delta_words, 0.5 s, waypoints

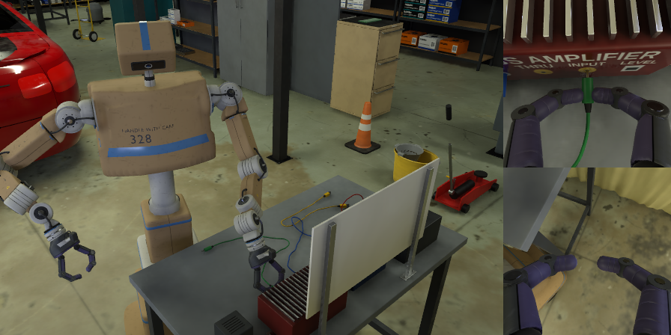R -527 953 1054, 53 79 -31, -50 0 -86, 22, tips 0 -19 130, 0 19 131. L 67 1019 1051, 38 81 -46, -77 0 -64, 7, tips 0 13 130, 0 -11 131. Base. Camera 1054, 0 48 88, 100 1 0

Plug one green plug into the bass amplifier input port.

R right 0 tipaway 0t500500500i500500499 L right 9 up 2 near 11 tipaway 0 close 7t500484489i500526479 B500500500
